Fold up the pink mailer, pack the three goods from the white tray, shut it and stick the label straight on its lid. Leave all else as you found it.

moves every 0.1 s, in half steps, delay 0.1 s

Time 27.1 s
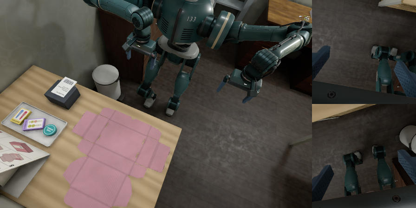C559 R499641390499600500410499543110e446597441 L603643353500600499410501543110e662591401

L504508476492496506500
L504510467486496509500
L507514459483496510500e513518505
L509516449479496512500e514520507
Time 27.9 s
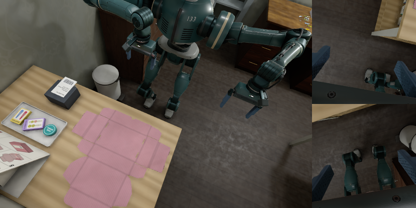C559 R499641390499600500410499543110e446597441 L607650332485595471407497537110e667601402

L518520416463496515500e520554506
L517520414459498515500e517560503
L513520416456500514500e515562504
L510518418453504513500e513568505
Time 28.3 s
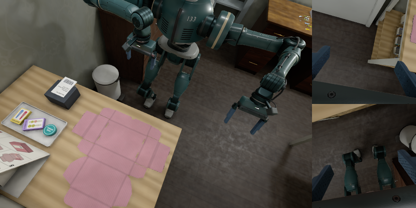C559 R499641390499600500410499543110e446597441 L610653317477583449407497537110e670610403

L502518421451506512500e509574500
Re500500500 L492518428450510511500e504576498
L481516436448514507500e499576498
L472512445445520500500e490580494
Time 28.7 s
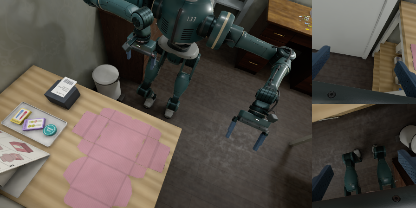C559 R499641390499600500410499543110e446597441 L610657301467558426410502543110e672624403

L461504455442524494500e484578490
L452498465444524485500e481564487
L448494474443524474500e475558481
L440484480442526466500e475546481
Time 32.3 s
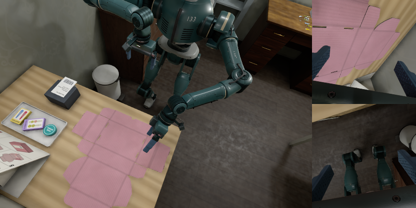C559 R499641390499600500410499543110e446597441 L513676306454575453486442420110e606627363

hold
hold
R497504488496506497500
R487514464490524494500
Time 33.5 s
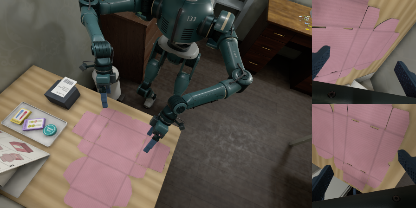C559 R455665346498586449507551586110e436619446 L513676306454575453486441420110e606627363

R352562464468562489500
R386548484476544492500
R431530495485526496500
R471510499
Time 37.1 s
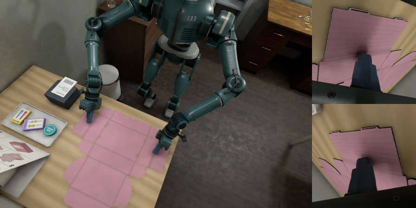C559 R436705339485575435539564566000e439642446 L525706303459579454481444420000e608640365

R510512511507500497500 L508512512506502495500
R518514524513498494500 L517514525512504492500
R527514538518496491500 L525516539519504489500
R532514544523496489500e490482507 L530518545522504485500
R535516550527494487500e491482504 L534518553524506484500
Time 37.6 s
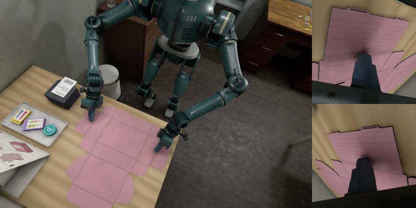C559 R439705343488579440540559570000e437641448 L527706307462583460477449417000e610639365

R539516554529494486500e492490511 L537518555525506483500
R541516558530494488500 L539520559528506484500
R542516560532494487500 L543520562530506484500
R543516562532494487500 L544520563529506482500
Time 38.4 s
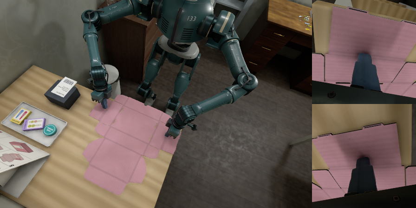C559 R455706365507596473541522588000e434636451 L543707329479598494463486408000e620635366

R534518553524496491500 L536520552523504487500e515496504
R530518545521496492500 L531520547515502490500
R524518537517496494500 L526520541
R517518525513498496500 L519520526
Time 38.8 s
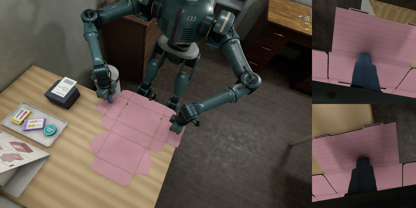C559 R461706373512598485540509591000e434635452 L548707337484599504461497408000e623634366

R510518515 L511520515
L507520510505500497500
hold
R505516506 L506518508505500497540
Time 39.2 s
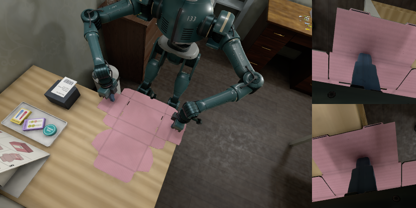C559 R462706376513599489540505592000e434635451 L550707340484599504461498408000e625633367

R505504506502498495500 L493502512505502497540
R507486505501498488500 L474478519504502498540
R500476496499500483500 L443468525503502501540
R490474483497500484500 L421474529501502502540
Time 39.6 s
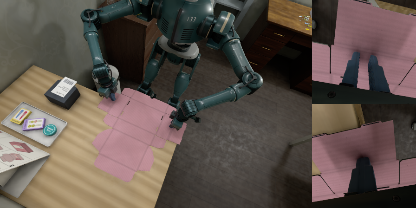C559 R463703376520597489539502592000e433635453 L545703343485599506460500408025e621632366

R481486474497500484500 L411492531500502500540
R479496466497498484500 L408498530500502500536
R476500463497500484500 L422506526
R477502465498500486500 L443518520
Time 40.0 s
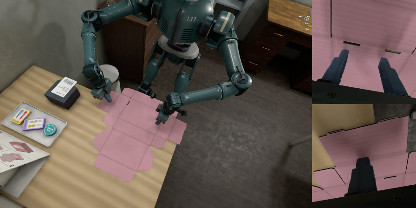C559 R459702371530595488539500592000e434637452 L528702349485599507459500409057e610633364

R475500466498500486500 L469532510501500502500
R474500464498498486500 L488538503
R475494466488500488500 L499528498493500503500
R478486468479500492500 L500516500481500507500e515496499
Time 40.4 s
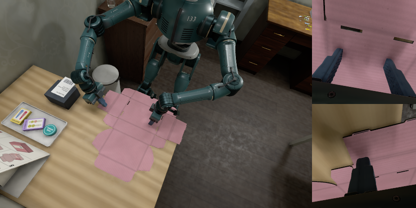C559 R454701362541590484538499592000e439640445 L523707351484599506459499409070e603636364

R475478470471500496500 L502516499474500510500e529492500
R476474469470498497500 L502516499473500513500
R478470473471496496500 L501516497475502512500
R479468475471496496500 L501516497474502510500
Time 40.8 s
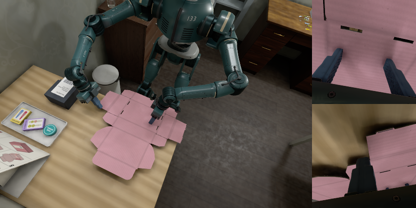C559 R449695357543583466537518591000e437641449 L523706351476596487460478411071e608633364

R496498469479498497500 L501516497481500507500
R520542459 L500518496491500504500
R534560459
R526550470
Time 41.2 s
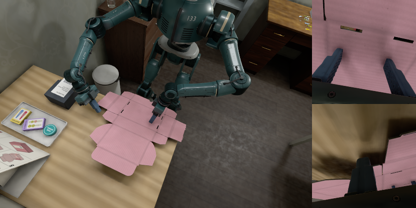C559 R452700350545579459536526590000e440645445 L523706351472594479461469413071e610633364

R516526483 L500518496
R515506490
R516486497
R516472501
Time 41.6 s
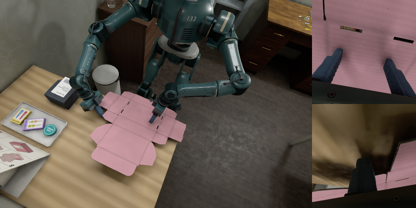C559 R455702348545579459536526590000e443646443 L523706351473594479461470413071e610633364

R516462506
R520458508
R528456507502502504500e480466514
R536458505503506512500
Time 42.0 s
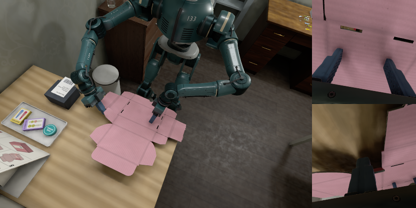C559 R459693349543580459537526589000e438641446 L523706351473594479461469413071e610633364

R542468495509508518500 L500518496505500497500
R545486483517510516500 L500520496513500496500
R549506468520510515500 L498520496519500493500
R548522462520508515500 L498522496519500493500
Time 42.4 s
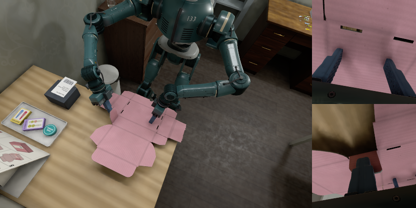C559 R468689346531588464540522589000e442634440 L523706351476596487460478411071e608634364

R543536460520508515500 L499522498519500493500
R537548460520508515500 L499522498519500493500
R532558465520504515500 L499522498518500491500
R526560472520502515500 L500522500518500491500
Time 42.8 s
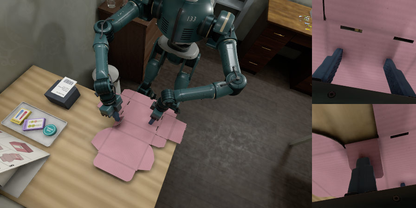C559 R475696339521595475542514589000e454634428 L522707351481598500459492409071e605634364

R522546481515502508500 L500520500513500496500
R519526489506502504500
R511510495
hold
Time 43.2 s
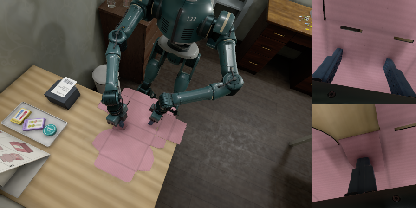C559 R480704336515597483543509590000e471637419 L522707351484598508459501409070e602635364

R487488504502500499500
R468468513505498497500
R455452522507498497500
R452448525509498496500 L500518500498500501474
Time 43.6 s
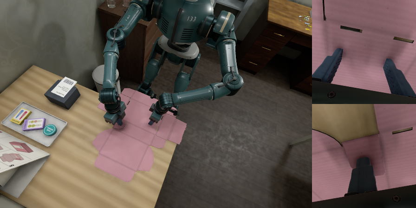C559 R475698339517598486542506591000e467634420 L522707351484598508459501409070e602635364

R468458531506498499500 L500510500
R493470537500500504500 L502502499
R509480542495500507500 L501490497
R519482544491502509500 L498480496
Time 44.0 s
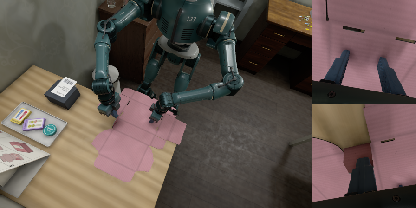C559 R472691345515598487542505591000e458630425 L523707351485598508459501409045e602635364

R537496555490502511500 L485476487503500510500
R556512566488502512500 L472482478509500518500
R566522573488500512500 L461490470512500525500
R568520574488500512500 L455494466512500530500
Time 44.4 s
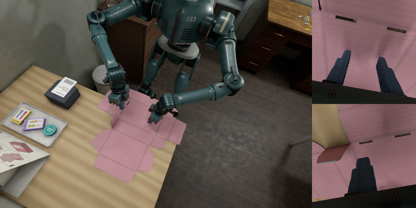C559 R482692359505597478542518589000e444626436 L517703347474596513459501409044e602636364

R569520576486502513500 L454498464513500532500
R571522575486502513500 L459500466512500530500
R568522572489502514500 L473514475508500521500
R568522574489502514500 L485528487
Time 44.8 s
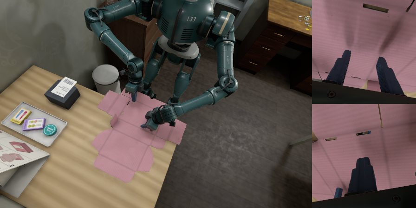C559 R497696374495595468540531586000e443625437 L509703341456587521459501409044e598642365

R567520575487502515500 L496538495
R567520575487502515500e538510464 L497536499e493510503
R566520573488504512500e550514456 L502530499500500500500e497508504
R560520565490504511500
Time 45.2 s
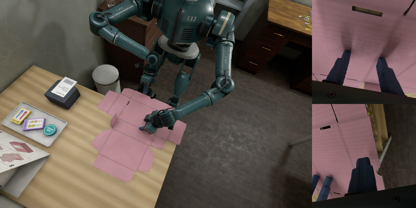C559 R511699389484590459537544582000e451627430 L509707340454586521459500409045e596644366

R537514540493502508500
R512506512
hold
R498502496
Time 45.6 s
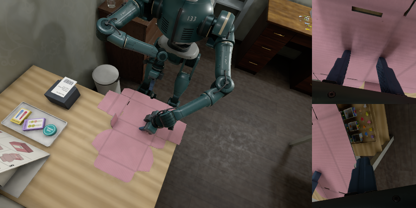C559 R516701395481588456536548580000e456630426 L509707340454586522458501409045e596644366

hold
hold
R497502495
R497504495
hold
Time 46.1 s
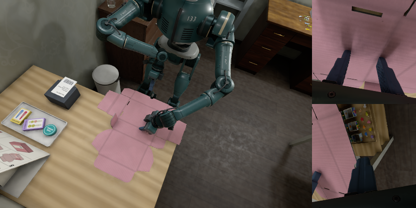C559 R516701394481588456536548580000e456630427 L509707340454586522458501409045e596644366

hold
R498502496
hold
R495516489
R490548474
R486566467
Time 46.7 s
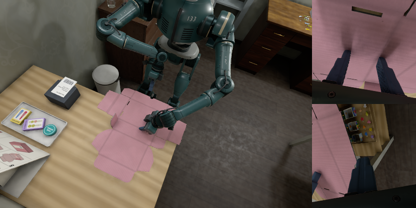C559 R515703393481588456536548580000e456632427 L509707340454586522458501409045e596644366

R487562468
R488540475
R491516480
R492492484
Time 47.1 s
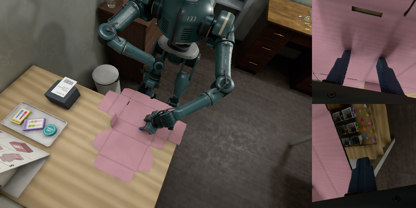C559 R513714387481588456536548580000e456636427 L509707340454586522458501409045e596644366

R494468483
R495456485
R494448483
R491448480504500494500
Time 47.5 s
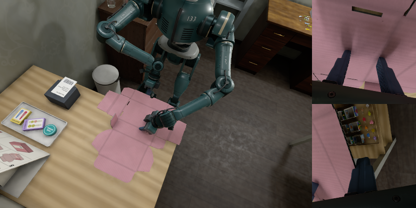C559 R512708385481588457536547580000e455632428 L508707340454586522459501409045e596644366

R483448475508500480500
R480454467511498468500
R479460457513498463500
R483470446515496462500
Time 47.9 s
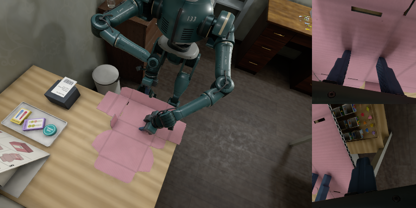C559 R509698381495593463542536584000e446627434 L508707340453586521459501409044e596644366

R487480440513494463500
R490492436511492464500
R490504436511492462500
R489516445510492464500
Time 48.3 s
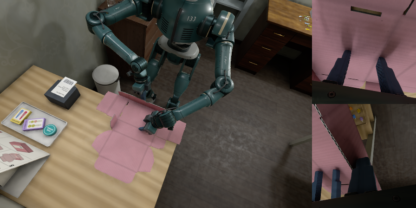C559 R506696370521594473545515588000e443632438 L508707340453586521459500409044e596644366

R490526460509490467500
R494534474505492473500 L504530505
R497544484
R498550487
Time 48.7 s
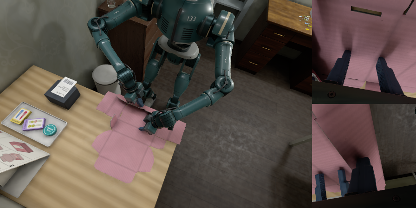C559 R504699365541589481541501591000e444638438 L508707340453586521459500409044e596644366

R493550490e507514497
R494548492
hold
R495546494
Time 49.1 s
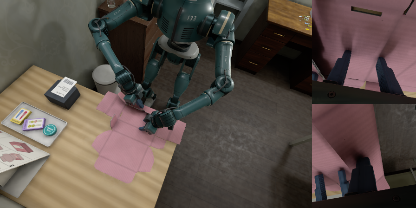C559 R505700364544588479541501591000e444639438 L508707340453586520459499409044e596644366

hold
R496528497
R499492503
R503466521
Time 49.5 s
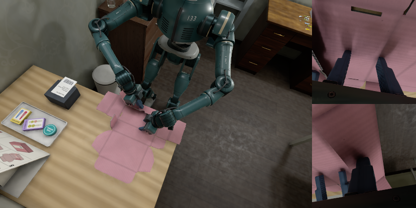C559 R505701363543588479541501591000e444639438 L508707340453586521459500409044e596644366

R509454551 L504530505498500496500
R506468577502500504500
R493500588506500513500
R480520578509500520500
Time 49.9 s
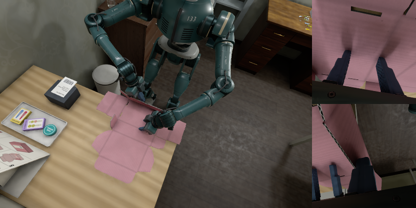C559 R506693373542589480541501591000e439634443 L508707340453586521459500409044e596644366

R468526559511500523500
R462524540515500526500
R457522530516500528500e505478491 L504530505
R456520523514500529500e507478488
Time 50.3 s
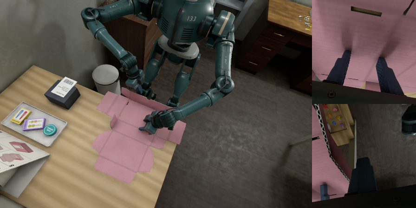C559 R499698387524596488541501591000e436630447 L508707340453586521459500409044e596644366

R455520522513500527500e505480491
R464518517510500522500
R479510508506500513500
hold
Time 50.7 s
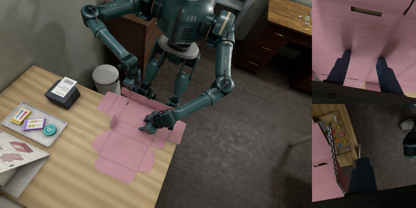C559 R492701392509600496542500591000e437627446 L508707340453586521459500409044e596644366

hold
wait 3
R502502499
hold
hold
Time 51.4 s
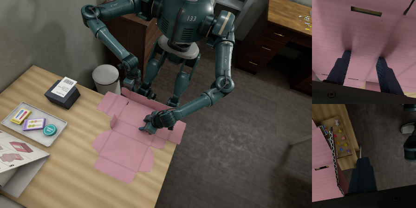C559 R491701392506600497541500591000e437627445 L508707340453586521459500409044e596644366

hold
R462504494497496495500
R425504487495494489500
R416506472495496485500
R435506456495498485500
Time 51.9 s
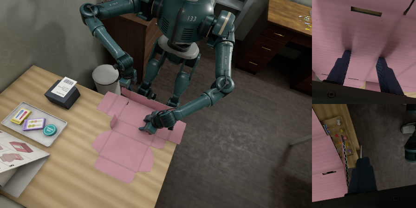C559 R482701391512599494539501592000e432628453 L508707340453586521459500409044e596644366

R455506437493500486500
R473504429494500487500
R498504426496500491500
R521504428500500496500
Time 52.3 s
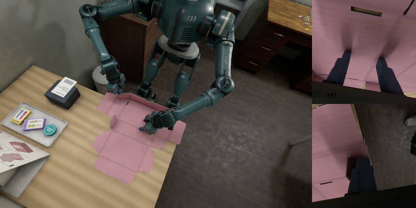C559 R474702380521597491539500592000e433631452 L508707340453586521459500409044e596644366

R544506439504498498500
R560506454508498498500
R568508476510498498500
R571506495511498495500
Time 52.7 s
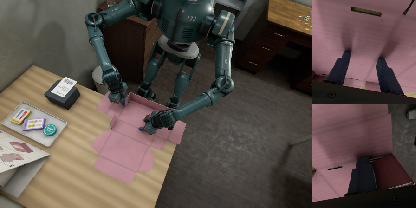C559 R483703367524597495537496593000e444634437 L508707340453586521459500409044e596644366

R558506510509498496500
R541506516507498497500
R522504514505498497500
R512502507
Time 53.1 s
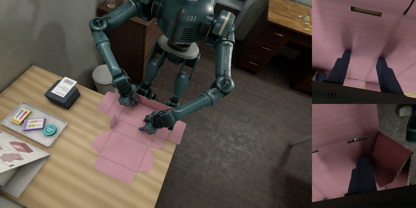C559 R493704369526597500536490593000e447634434 L508707340453586521459500409044e596644366

R505502502
R496502497
R475502485495502503500
R453500476491504504500
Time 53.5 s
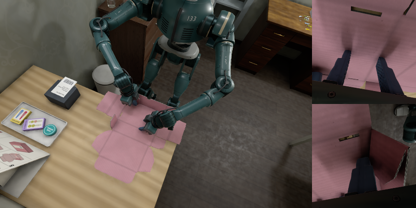C559 R494704369527596501535489593000e447634435 L508707340453586521459500409044e596644366

R438496481488504503500e479488517
R431492495490502502500
R434490514493502503500
R440492533489502505500
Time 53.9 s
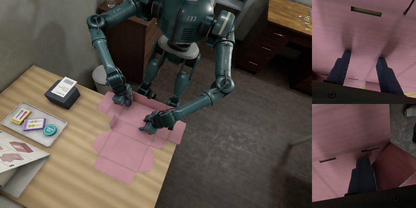C559 R483702367524597494538497593000e443633438 L508707340453586521459500409044e596644366

R460498557476498505500
R482504575460494504500
R494510580449492504500
R497516577445490506500
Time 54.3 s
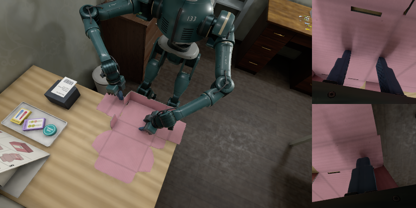C559 R475701378521595477536514592000e431631456 L508707340453586521459500409044e596644366

R490532549444488509500
R481548511443486511500
R485554483455490513500
R501546469472498511500
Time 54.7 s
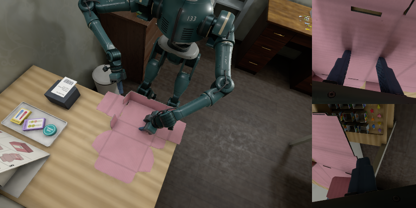C559 R472709389518578439525556579000e425640480 L508707340453586521459500409044e596644366

R511538462486502507500
R509530463
R503506474499502503500
R500478487497502504500
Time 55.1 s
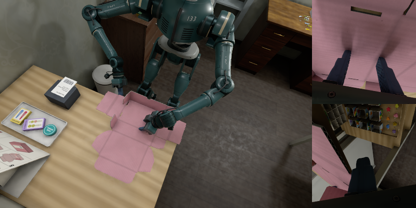C559 R474716382514572432523564573000e427647475 L508707340453586521459500409044e596644366

R499460494494502505500
R500454496490502507500e494486510
R505456496488502508500
R510460493488502508500
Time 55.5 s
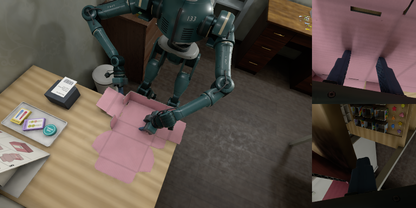C559 R474710381511570429522568570000e427645477 L508707340453586521459500409044e596644366

R518464491492502506500
R522466490
R523468489502500499500
R519470489505498496500
